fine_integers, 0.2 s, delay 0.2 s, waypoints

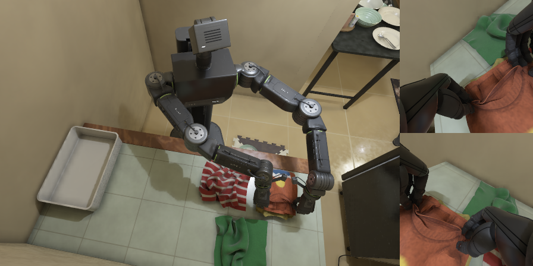R 605 191 922, -10 33 -94, 92 -33 -21, 13, tips 13 26 105, 18 53 105, 3 52 105, -10 53 102, -23 53 91. L 650 306 925, -22 -1 -98, -94 28 21, 0, tips 12 -33 105, 18 -43 106, 4 -42 106, -11 -39 103, -23 -40 92. Base. Camera 738 -148 1909, -45 10 -89, 17 99 2
60534,19114,92162,-23162,-15807,-1522,1343,1285,2645,10475,1771,5319,10514,347,5176,10525,-1017,5260,10200,-2300,5335,9139,64957,30634,92544,17689,-23683,-1876,0,1205,-3316,10479,1839,-4281,10574,362,-4181,10566,-1054,-3866,10262,-2281,-4026,9216,0,0,0

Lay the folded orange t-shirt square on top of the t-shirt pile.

60317,19177,92163,-23279,-15715,-1434,0,1293,3464,10493,1771,4598,10523,346,4410,10542,-1019,4491,10211,-2309,4705,9142,65023,30651,92573,17688,-23664,-1833,0,1636,-6374,8836,1541,-2276,9573,406,-3265,10074,-1052,-3899,10258,-2271,-4022,9215,54,-5,4
